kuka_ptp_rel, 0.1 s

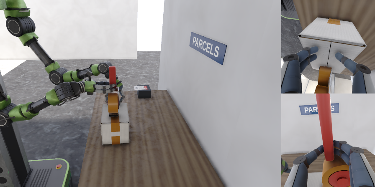R joints 8 -3 123 63 -54 38, 636 -202 352, 100 -3 -1, -3 -100 3, 16, tips 0 -15 145, 12 18 146, -12 18 146. L joints -19 28 84 7 -71 -151, 641 -54 167, -9 -42 -90, 99 -1 -10, 44, tips 0 27 143, 12 -33 145, -12 -37 146. Torso joints 634. Base. Camera 651 -1118 744, 13 89 -43, 99 -13 3

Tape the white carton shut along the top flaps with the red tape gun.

R: PTP_REL {A1 -1.96, A2 -0.14, A3 0.20, A4 -1.74, A5 1.45, A6 1.20}
R: GRIP(1.0)
L: PTP_REL {A1 1.64, A2 0.07, A3 1.83, A4 0.65, A5 -2.33, A6 -0.43}
L: GRIP(58.2)
